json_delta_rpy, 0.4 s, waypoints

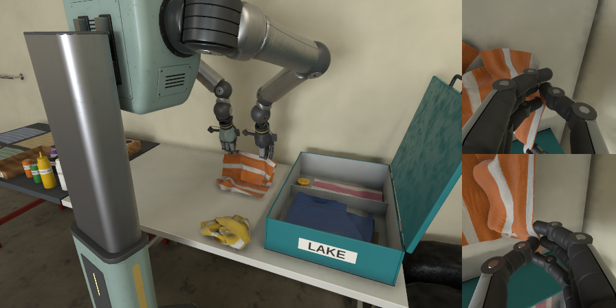R 609 -50 131, 38 9 -92, 89 23 39, 0, tips 0 -8 146, 23 2 146, 0 8 149, -23 -5 144. L 569 106 131, 38 9 -92, 89 22 39, 0, tips 0 9 146, 23 7 144, 0 -8 149, -23 0 146. Base. Camera -384 -642 648, 72 57 -41, 62 -79 -1

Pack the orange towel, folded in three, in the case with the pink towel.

{"right": {"position": {"x": 51.7, "y": 15.2, "z": -40.0}, "rotation": {"roll": -0.4, "pitch": 1.3, "yaw": 0.5}, "thumb": {"thumb_x": 0.0, "thumb_y": 15.1, "thumb_z": -7.5}, "index": {"index_x": 0.0, "index_y": -4.7, "index_z": -2.2}, "middle": {"middle_x": 0.0, "middle_y": -13.4, "middle_z": -5.3}, "ring": {"ring_x": 0.0, "ring_y": -0.9, "ring_z": -0.1}}, "left": {"position": {"x": 51.7, "y": 15.2, "z": -40.0}, "rotation": {"roll": -0.6, "pitch": 1.7, "yaw": 0.2}, "thumb": {"thumb_x": 0.0, "thumb_y": -16.1, "thumb_z": -8.4}, "index": {"index_x": 0.0, "index_y": 0.3, "index_z": -0.2}, "middle": {"middle_x": 0.0, "middle_y": 14.8, "middle_z": -6.0}, "ring": {"ring_x": 0.0, "ring_y": 5.3, "ring_z": -2.9}}, "base": {"forward": 0.1, "left": -0.2, "turn_left": 0.0}}
